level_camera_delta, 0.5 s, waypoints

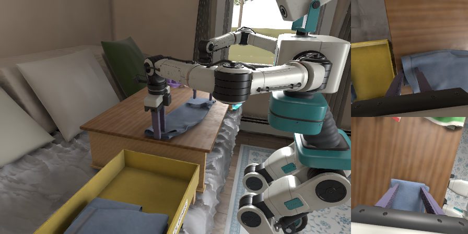R 150 403 1234, 0 100 1, 95 0 -31, 74. L -52 413 832, 4 99 12, 31 -13 94, 40. Base. Camera 1184, 1 39 92, 100 -2 0

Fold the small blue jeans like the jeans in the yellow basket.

R500503500500500500501 L503504508500500500484 B500500499
